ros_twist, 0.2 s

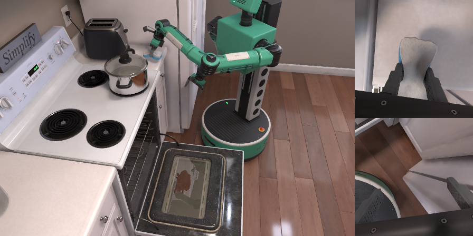R 323 -192 615, 30 -26 -92, 33 -88 35, 110. L 591 -271 990, 26 -32 -91, -77 -63 0, 37. Camera 1341 1152 1898, -40 -61 -68, -82 56 -3

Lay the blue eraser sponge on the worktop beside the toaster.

right_twist: {linear: {x: 0.000, y: -0.002, z: -0.001}, angular: {x: 0.00, y: 0.00, z: 0.00}}
right_gripper: {position: 0.110}
left_twist: {linear: {x: 0.050, y: -0.176, z: -0.062}, angular: {x: 0.01, y: 0.02, z: -0.25}}
left_gripper: {position: 0.035}
